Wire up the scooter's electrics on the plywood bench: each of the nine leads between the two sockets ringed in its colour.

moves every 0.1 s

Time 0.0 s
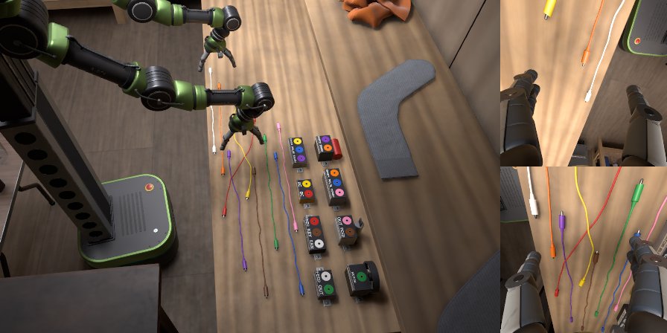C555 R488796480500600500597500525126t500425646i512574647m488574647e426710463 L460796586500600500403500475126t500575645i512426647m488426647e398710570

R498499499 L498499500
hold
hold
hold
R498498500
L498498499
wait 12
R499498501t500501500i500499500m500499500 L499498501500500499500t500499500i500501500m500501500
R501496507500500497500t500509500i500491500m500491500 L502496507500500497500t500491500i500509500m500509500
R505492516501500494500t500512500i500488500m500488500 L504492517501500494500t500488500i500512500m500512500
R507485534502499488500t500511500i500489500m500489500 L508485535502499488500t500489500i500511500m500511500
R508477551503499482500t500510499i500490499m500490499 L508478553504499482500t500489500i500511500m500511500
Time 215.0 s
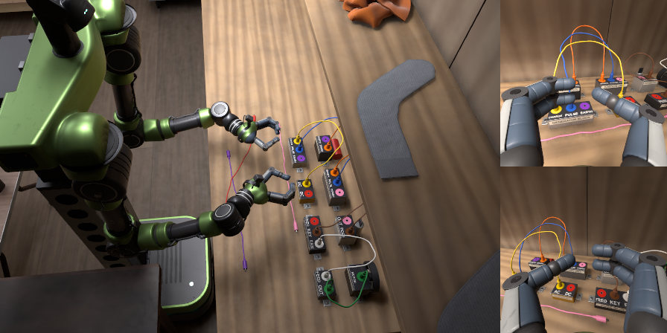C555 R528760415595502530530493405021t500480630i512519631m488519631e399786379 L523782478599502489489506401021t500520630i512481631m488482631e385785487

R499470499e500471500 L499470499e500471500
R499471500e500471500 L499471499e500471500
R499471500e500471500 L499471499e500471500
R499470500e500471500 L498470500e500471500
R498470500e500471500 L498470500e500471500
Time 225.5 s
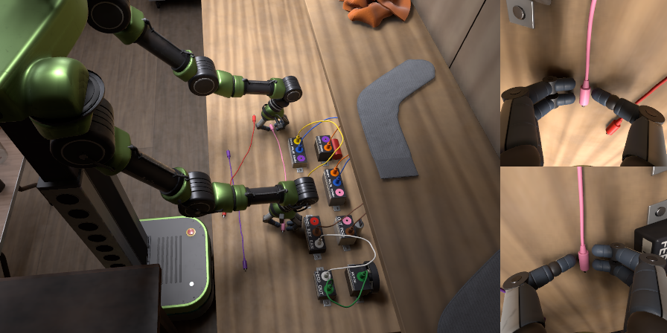C555 R525822406508599493599491488020t500482629i512519631m488519631e457738390 L519822518504600506404506474020t500519629i512481631m488482631e455732502

Rt500498501
hold
R500504500t500502502i500496500m500496500 Lt500498502i500504500m500504500
Ri500495500m500495500 Lt500497502i500505500m500505500
Ri500495500m500495500 Li500505500m500505500
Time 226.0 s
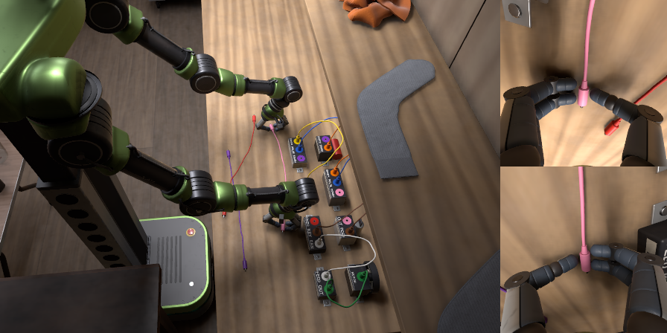C555 R524822406506600493599493487015t500485627i512516631m488516631e459737390 L519822518503600506404505473014t500516628i512484631m488484631e457731502

Rt500502502i500495500m500495500 Lt500497502i500505500m500505500
Rt500502502i500495500m500495500 Lt500497502i500505500m500505500
Rt500498502i500499500m500499500 Lt500502502i500505500m500499500
Rt500502499i500497498m500496497 Lt500501501i500501499m500501499
Rt500507496i500494496m500493495 Lt500496498i500503497m500505497
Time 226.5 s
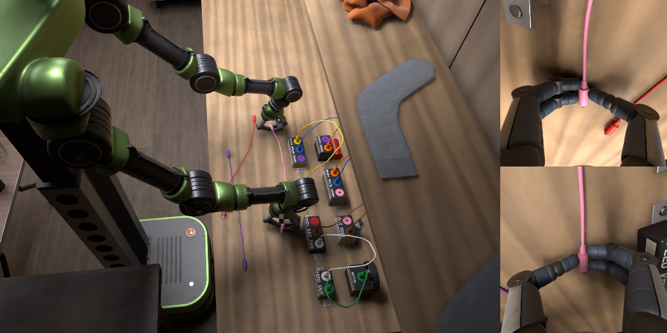C555 R524822406506600493599493487010t500486627i512513631m488513631e459737390 L519822518503600506404505473009t500514628i512489631m488487631e457731502

Rt500511494i500491495m500491494 Lt500490495i500506496m500509496
Lt500488493i500509495m500511494
Rm500491496 L499502500m500510495
hold
hold
